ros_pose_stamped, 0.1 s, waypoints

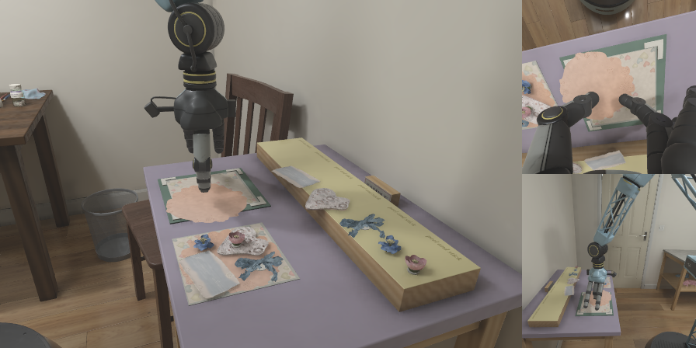R 668 62 53, -1 -1 -100, -1 100 -1, 34, tips 0 -30 176, 30 125 157, 0 28 178, -30 123 158. Base. Camera 708 -638 373, 10 90 -42, 99 -10 1
pose: {position: {x: 0.6677, y: 0.0625, z: 0.0533}, orientation: {x: 0.004, y: -1.000, z: 0.006, w: 0.003}}
gripper: {position: 0.0342}
thumb: {thumb_x: 0.0000, thumb_y: -0.0297, thumb_z: 0.1759}
index: {index_x: 0.0303, index_y: 0.1249, index_z: 0.1567}
middle: {middle_x: 0.0000, middle_y: 0.0279, middle_z: 0.1784}
ring: {ring_x: -0.0303, ring_y: 0.1234, ring_z: 0.1583}
base: {forward: 0.0000, left: 0.0000, turn_left: 0.000}

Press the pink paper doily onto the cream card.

pose: {position: {x: 0.6673, y: 0.0333, z: 0.0595}, orientation: {x: 0.004, y: -0.998, z: -0.062, w: 0.003}}
gripper: {position: 0.0391}
thumb: {thumb_x: 0.0000, thumb_y: -0.0325, thumb_z: 0.1758}
index: {index_x: 0.0303, index_y: 0.1251, index_z: 0.1564}
middle: {middle_x: 0.0000, middle_y: 0.0303, middle_z: 0.1784}
ring: {ring_x: -0.0303, ring_y: 0.1245, ring_z: 0.1569}
base: {forward: -0.0001, left: 0.0000, turn_left: 0.000}
